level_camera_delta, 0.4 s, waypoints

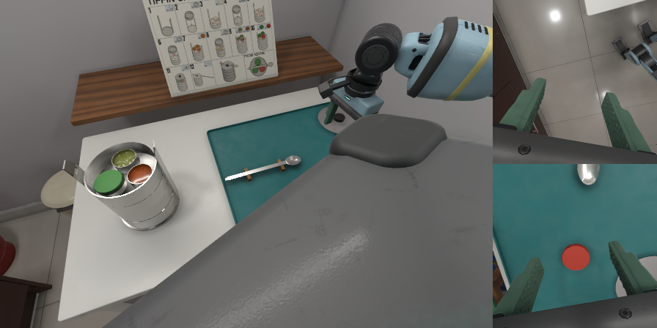R 245 412 412, -2 100 -1, -45 0 89, 72. L -431 251 -79, 0 100 0, 99 0 -15, 62. Base. Head -39 54. Camera 568, 0 81 59, 100 0 0

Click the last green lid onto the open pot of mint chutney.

R642536544501509499500 L500500500 B500500500
